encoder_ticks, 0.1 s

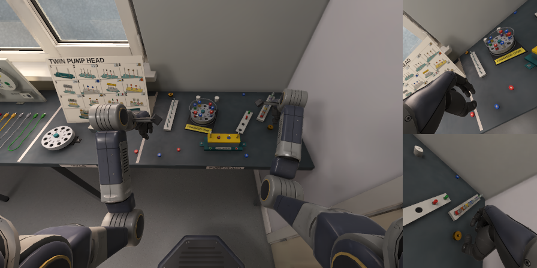R joints 5 41 11 68 -11 -71 -8, 641 -334 69, -2 -14 -99, 98 -18 0, 11, tips 17 28 106, 17 65 107, 7 43 74, -10 40 66, -21 39 60. L joints 1 24 1 110 1 -97 -2, 502 207 134, -1 0 -100, -100 0 1, 14, tips 15 -32 125, 24 -61 126, 6 -62 126, -10 -40 66, -21 -39 59. Torso joints 581. Base. Head 0 52. Camera 109 0 636, 61 0 -79, 0 -100 0
2102,2514,2173,2826,1919,1243,1957,11,17,28,106,17,65,107,7,43,74,-10,40,66,-21,39,60,2061,2323,2064,3297,2061,942,2024,14,15,-32,125,24,-61,126,6,-62,126,-10,-40,66,-21,-39,59,581,0,0,2048,2049,2639

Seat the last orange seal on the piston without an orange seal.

2168,2566,2173,2716,1959,1305,1850,11,17,28,106,17,65,107,6,43,74,-10,40,66,-21,39,59,2061,2324,2064,3297,2060,942,2024,14,15,-33,125,24,-62,126,6,-61,126,-10,-40,66,-21,-39,59,581,0,0,2048,2049,2639
